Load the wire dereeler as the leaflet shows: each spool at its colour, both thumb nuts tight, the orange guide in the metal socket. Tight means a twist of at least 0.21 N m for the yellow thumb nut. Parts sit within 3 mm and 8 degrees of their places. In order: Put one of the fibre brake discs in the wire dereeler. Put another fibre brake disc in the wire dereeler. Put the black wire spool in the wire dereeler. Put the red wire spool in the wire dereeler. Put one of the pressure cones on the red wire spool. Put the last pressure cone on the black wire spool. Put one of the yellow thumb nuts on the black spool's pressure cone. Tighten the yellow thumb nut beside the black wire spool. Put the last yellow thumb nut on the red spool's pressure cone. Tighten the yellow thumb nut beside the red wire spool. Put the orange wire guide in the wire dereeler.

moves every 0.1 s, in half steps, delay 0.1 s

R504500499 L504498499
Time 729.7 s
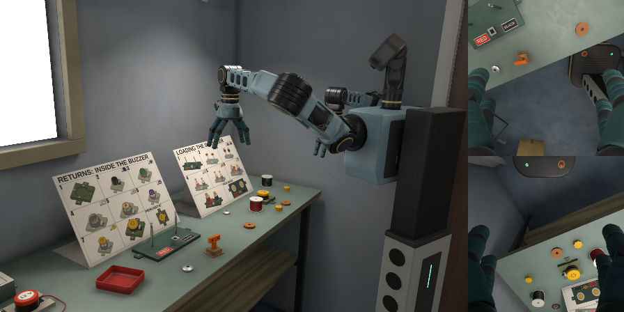C515 R599585611500600500416500446112t519434631i519566631m481566631r481434631e655543663 L498567559500600500584500554112t519566631i519434631m481434631r481566631e538521494

R504484499
R504460499
R502426500e502450489
R502396500e507426482
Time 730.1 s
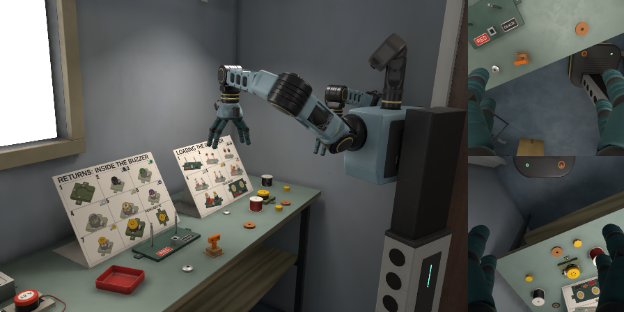C515 R599581611500600500416500446112t519434631i519566631m481566631r481434631e655540662 L498567559500600500584500554112t519566631i519434631m481434631r481566631e538521494

R502374500e513402473
R504360499e518396466
R504356497e522390457
R504356497e525392448
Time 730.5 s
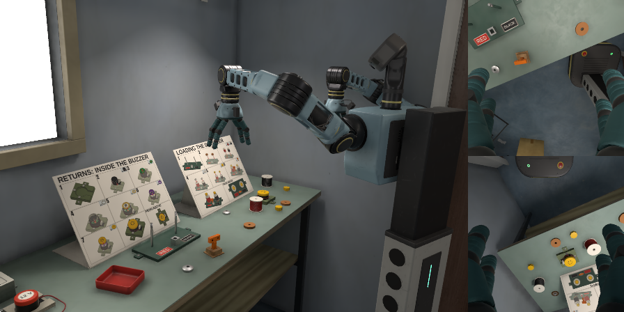C515 R599561612500600500416500446112t519434631i519566631m481566631r481434631e657525658 L498567559500600500584500554112t519566631i519434631m481434631r481566631e538521494

R504372497e523406449
R504392497
R504424499
R504456499
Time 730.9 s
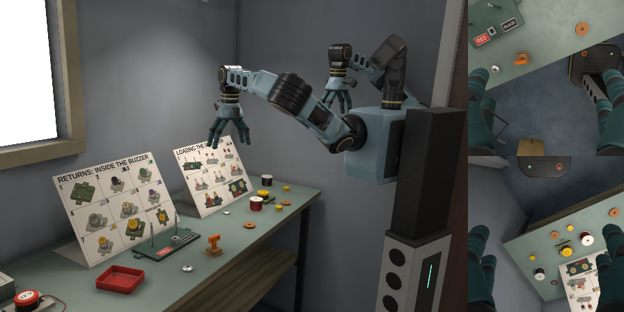C515 R599543611500600500416500446112t519434631i519566631m481566631r481434631e660513651 L498567559500600500584500554112t519566631i519434631m481434631r481566631e538521494

hold
hold
hold
hold
hold
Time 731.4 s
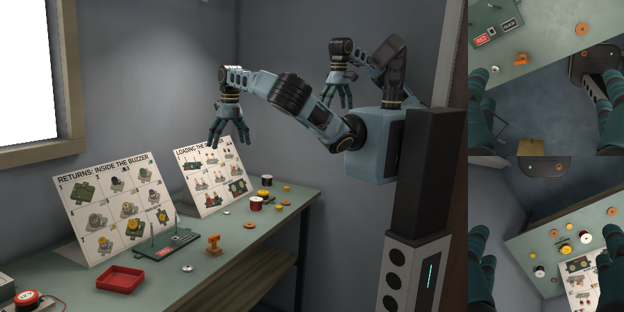C515 R599540611500600500416500446112t519434631i519566631m481566631r481434631e660512650 L498567559500600500584500554112t519566631i519434631m481434631r481566631e538521494

hold
R506498499
hold
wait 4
B502505504
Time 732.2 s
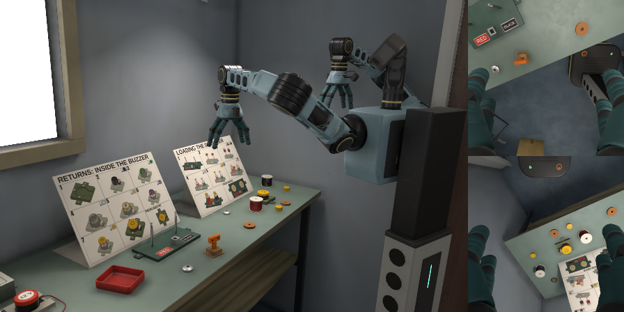C515 R599540611500600500416500446112t519434631i519566631m481566631r481434631e660512650 L498567559500600500584500554112t519566631i519434631m481434631r481566631e538521494

B506513510
B511522516
B515530522
B519538528
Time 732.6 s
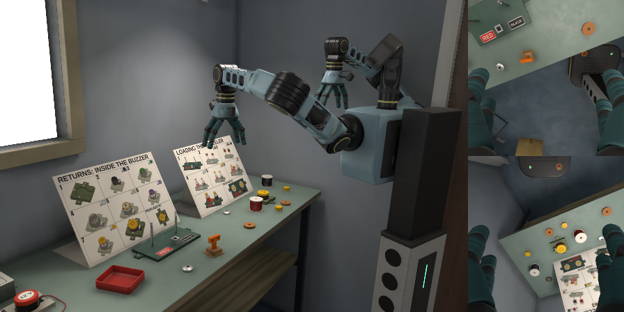C515 R589540609500600500418500442112t519434631i519566631m481566631r481434631e647512649 L490567552500600499582500557112t519566631i519434631m481434631r481566631e531521489

L495502497 B522546533
B524552538
B526556541
B528559544
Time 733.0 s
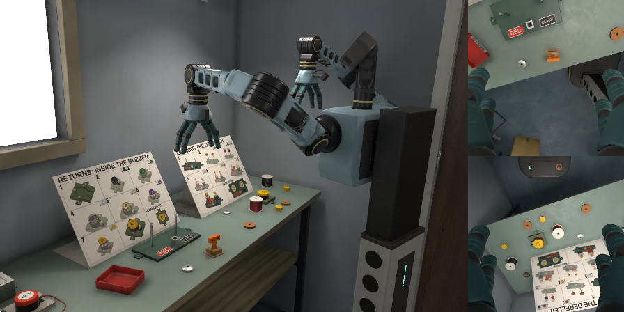C515 R560540600500600500425500434112t519434631i519566631m481566631r481434631e614512646 L468567533500600500575500566112t519566631i519434631m481434631r481566631e516521474

B529562545
B529563546
B528562545
B527559544
